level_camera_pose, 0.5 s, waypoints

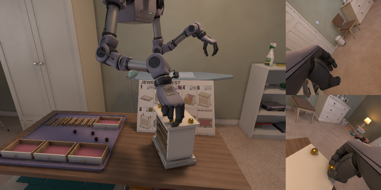R 110 301 528, 0 100 1, 40 1 -92, 11, tips 14 33 124, 22 60 125, 5 59 126, -12 41 57, -27 39 53. L 489 138 1206, 12 99 0, -82 10 56, 25, tips 15 -27 124, 22 -67 125, 5 -66 125, -13 -67 122, -32 -68 110. Base. Camera 1329, -1 35 94, 100 2 0
R527575382500600501540501408011t500500500i500500500m500500500r500500500l500500500 L622535551512599500418510556025t500500500i500500500m500500500r500500500l500500500 B500500500

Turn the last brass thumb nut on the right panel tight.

R528575382500600500437500422000t503515494i499491497m500491496r500501499l500501498 L622535552512599500418510556026i500500501 B500501500
